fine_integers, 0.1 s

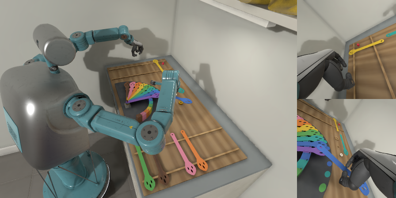R 558 -387 113, 1 -2 -100, 96 27 0, 6, tips 18 31 106, 18 60 108, 7 43 71. L 757 73 123, 0 0 -100, -100 -1 0, 13, tips 17 -27 106, 17 -67 108, 6 -43 74. Base. Camera -49 -745 719, 56 49 -67, 66 -75 1
55837,-38684,11259,18911,24849,-152,627,1751,3053,10623,1797,6036,10823,655,4325,7068,75701,7289,12264,22346,-22065,-5,1262,1733,-2750,10625,1718,-6675,10822,624,-4349,7388,0,0,0

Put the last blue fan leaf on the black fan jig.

53712,-35041,11147,16838,26409,-42,526,1741,3107,10582,1806,5879,10758,650,4325,7057,75703,7290,12264,22348,-22067,-2,1290,1748,-2762,10688,1695,-6665,10811,623,-4364,7326,-10,-10,-1
